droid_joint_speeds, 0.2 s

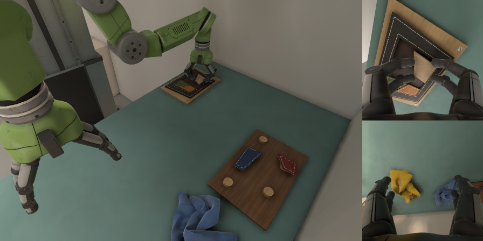R joints -15 -50 93 74 106 164 31, 370 -117 225, 0 0 -100, 0 100 0, 126, tips 18 -74 147, 18 74 147, -18 74 147, -18 -74 147. L joints 85 -31 41 88 140 120 -94, 107 483 20, 1 0 -100, 84 54 1, 29, tips 18 23 130, 18 -22 130, -18 -23 130, -18 24 131. Torso joints 805. Base. Camera 639 -101 546, -53 47 -71, 66 75 0

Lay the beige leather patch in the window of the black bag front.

[0.00, 0.00, 0.00, 0.00, 0.00, 0.00, 0.00, 0.00, 0.000, 0.000, 0.000, 0.000, 0.000, 0.000, 0.000, 0.000, 0.000, 0.000, 0.000, 0.000, -0.01, 0.03, -0.04, -0.03, 0.01, -0.04, 0.05, 0.89, 0.000, 0.000, 0.000, 0.000, 0.000, 0.000, 0.000, 0.000, 0.000, 0.000, 0.000, 0.000, 0.000, 0.000, 0.000, 0.00]
